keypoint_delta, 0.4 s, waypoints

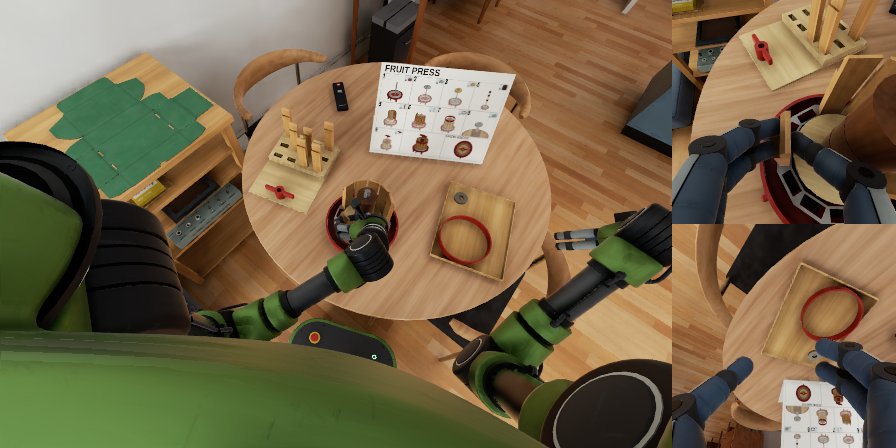R 553 619 252, -3 95 32, -100 0 -9, 55, tips 0 -36 145, 12 36 147, -12 35 147. L 25 716 347, -44 72 54, 82 9 56, 5, tips 0 11 143, 12 -9 145, -12 -13 146. Base. Camera 1619, 0 90 43, 100 0 0

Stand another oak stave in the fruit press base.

R500500500505501501496500500t500499500i500500500m500500500 L500499500506500504494498495t500503500i500496500m500496500 B500500500
